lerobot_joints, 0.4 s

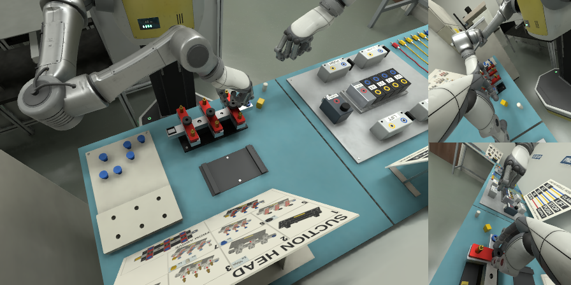R joints 75 27 -62 121 69 -69 26, 471 150 93, 0 0 -100, 15 99 0, 17, tips 16 33 134, 26 64 135, 7 69 135, -11 45 61. L joints -3 90 25 133 126 -75 -34, 392 354 152, 0 0 -100, -18 98 0, 28, tips 15 -20 122, 16 -82 123, 7 -47 80, -11 -43 71. Torso joints 629. Base. Camera 911 -21 642, -50 13 -86, 25 97 0
{"right_j1.pos": 75.2, "right_j2.pos": 26.8, "right_j3.pos": -62.2, "right_j4.pos": 120.9, "right_j5.pos": 69.0, "right_j6.pos": -68.8, "right_j7.pos": 25.5, "right_grip.pos": 16, "right_thumb_x.pos": 15.7, "right_thumb_y.pos": 33.2, "right_thumb_z.pos": 133.7, "right_index_x.pos": 26.1, "right_index_y.pos": 64.3, "right_index_z.pos": 135.1, "right_middle_x.pos": 7.1, "right_middle_y.pos": 68.7, "right_middle_z.pos": 134.8, "right_ring_x.pos": -10.6, "right_ring_y.pos": 44.9, "right_ring_z.pos": 61.3, "left_j1.pos": -2.5, "left_j2.pos": 89.9, "left_j3.pos": 25.1, "left_j4.pos": 133.4, "left_j5.pos": 126.4, "left_j6.pos": -75.5, "left_j7.pos": -34.2, "left_grip.pos": 27, "left_thumb_x.pos": 14.7, "left_thumb_y.pos": -19.8, "left_thumb_z.pos": 121.8, "left_index_x.pos": 16.5, "left_index_y.pos": -81.6, "left_index_z.pos": 123.4, "left_middle_x.pos": 7.0, "left_middle_y.pos": -46.6, "left_middle_z.pos": 80.2, "left_ring_x.pos": -10.6, "left_ring_y.pos": -43.4, "left_ring_z.pos": 70.9, "t1.pos": 628.8, "forward.pos": 0.0, "left.pos": 0.0, "turn_left.pos": 0.0}

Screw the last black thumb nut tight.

{"right_j1.pos": 74.5, "right_j2.pos": 23.8, "right_j3.pos": -65.1, "right_j4.pos": 125.6, "right_j5.pos": 51.2, "right_j6.pos": -81.6, "right_j7.pos": 57.9, "right_grip.pos": 2, "right_thumb_x.pos": 18.7, "right_thumb_y.pos": 64.0, "right_thumb_z.pos": 121.7, "right_index_x.pos": 22.8, "right_index_y.pos": 50.5, "right_index_z.pos": 129.9, "right_middle_x.pos": 6.2, "right_middle_y.pos": 51.8, "right_middle_z.pos": 127.3, "right_ring_x.pos": -11.6, "right_ring_y.pos": 46.3, "right_ring_z.pos": 59.9, "left_j1.pos": -2.2, "left_j2.pos": 90.1, "left_j3.pos": 24.7, "left_j4.pos": 133.3, "left_j5.pos": 126.3, "left_j6.pos": -75.3, "left_j7.pos": -34.3, "left_grip.pos": 27, "left_thumb_x.pos": 14.5, "left_thumb_y.pos": -19.2, "left_thumb_z.pos": 121.8, "left_index_x.pos": 16.2, "left_index_y.pos": -81.4, "left_index_z.pos": 123.3, "left_middle_x.pos": 7.0, "left_middle_y.pos": -47.0, "left_middle_z.pos": 79.7, "left_ring_x.pos": -10.6, "left_ring_y.pos": -43.4, "left_ring_z.pos": 71.0, "t1.pos": 628.9, "forward.pos": 0.0, "left.pos": -0.2, "turn_left.pos": 0.0}
